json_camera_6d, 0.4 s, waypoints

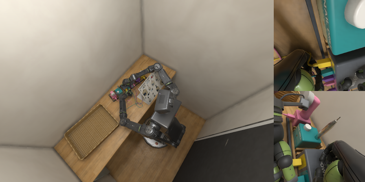R -145 -65 1586, -5 40 91, -100 -1 -5, 7, tips 17 31 105, 18 64 108, 6 44 74, -10 40 66, -22 39 60. L -78 -24 1590, 47 -77 43, -11 -53 -84, 0, tips 15 -37 105, 19 -52 107, 6 -45 63, -10 -43 56, -22 -42 51. Base. Camera 1449, -7 -45 -89
{"right": {"position": [-0.145, -0.065, 1.586], "rotation": [0.009, 0.916, -0.402, -0.999, -0.012, -0.049], "gripper": 0.007, "thumb": [0.017, 0.031, 0.105], "index": [0.018, 0.064, 0.108], "middle": [0.006, 0.044, 0.074], "ring": [-0.010, 0.040, 0.066], "little": [-0.022, 0.039, 0.060]}, "left": {"position": [-0.078, -0.024, 1.590], "rotation": [-0.875, -0.348, 0.337, -0.112, -0.532, -0.839], "gripper": 0.000, "thumb": [0.015, -0.037, 0.105], "index": [0.019, -0.052, 0.107], "middle": [0.006, -0.045, 0.063], "ring": [-0.010, -0.043, 0.056], "little": [-0.022, -0.042, 0.051]}, "base": [0.000, 0.000, 0.000]}

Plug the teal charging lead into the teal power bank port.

{"right": {"position": [-0.142, -0.059, 1.599], "rotation": [0.009, 0.916, -0.402, -0.999, -0.009, -0.043], "gripper": 0.016, "thumb": [0.020, 0.023, 0.112], "index": [0.017, 0.064, 0.108], "middle": [0.006, 0.044, 0.074], "ring": [-0.010, 0.040, 0.065], "little": [-0.021, 0.039, 0.060]}, "left": {"position": [-0.082, -0.028, 1.590], "rotation": [-0.877, -0.349, 0.330, -0.108, -0.526, -0.844], "gripper": 0.000, "thumb": [0.020, -0.052, 0.097], "index": [0.022, -0.038, 0.098], "middle": [0.006, -0.045, 0.063], "ring": [-0.011, -0.043, 0.055], "little": [-0.022, -0.042, 0.051]}, "base": [0.000, 0.000, 0.000]}
